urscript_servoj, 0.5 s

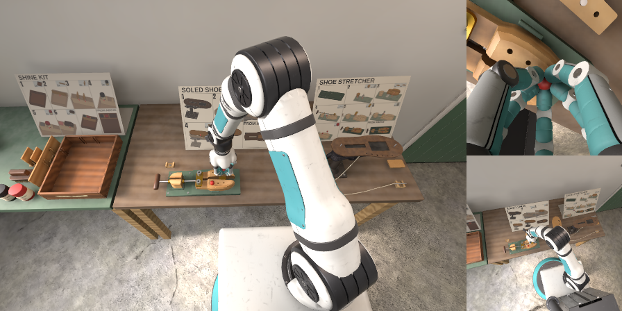R joints -27 42 114 0 24 135, 476 212 82, 0 0 -100, -31 -95 0, 12, tips 0 -14 146, 14 -5 147, 9 12 147, -8 11 146, -13 -4 147. Torso joints 745. Base. Camera 12 187 917, 54 -2 -84, -3 -100 0
servoj([-0.4709, 0.7334, 1.9899, -0.0017, 0.4160, 2.3553])
rq_move(235)
set_thumb([0.000, -0.014, 0.146])
set_index([0.014, -0.005, 0.147])
set_middle([0.009, 0.012, 0.147])
set_ring([-0.008, 0.011, 0.146])
set_little([-0.013, -0.004, 0.147])
set_torso([0.745])
set_base([0.000, 0.000, 0.0000])

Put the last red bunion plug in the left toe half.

servoj([-0.4736, 0.7557, 1.9851, -0.0019, 0.3989, 2.3583])
rq_move(254)
set_thumb([0.000, -0.006, 0.142])
set_index([0.001, -0.001, 0.139])
set_middle([0.000, 0.000, 0.139])
set_ring([-0.002, 0.002, 0.140])
set_little([0.000, 0.000, 0.139])
